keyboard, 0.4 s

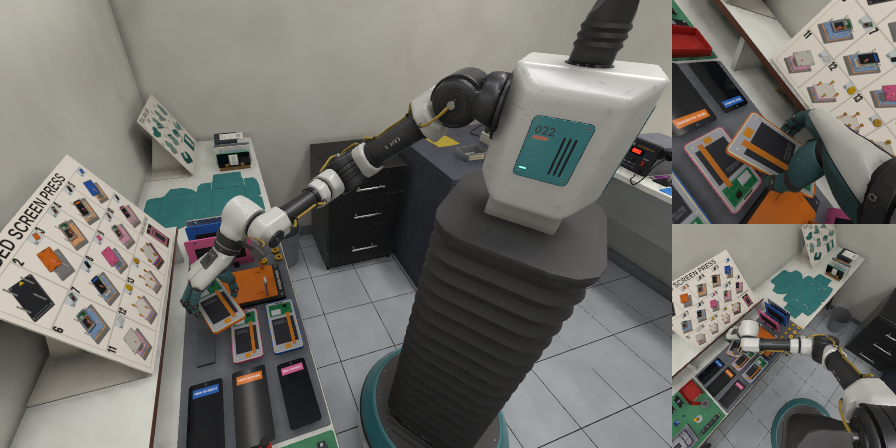R -266 594 481, -2 100 -1, -77 -2 -64, 71, tips 15 3 124, 24 89 125, 6 89 125, -10 42 57, -21 41 51. Base. Camera 702, 2 60 80, 100 -3 0

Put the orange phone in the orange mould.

> d8 r1 w45 q23 x14 ring 0 1 -1
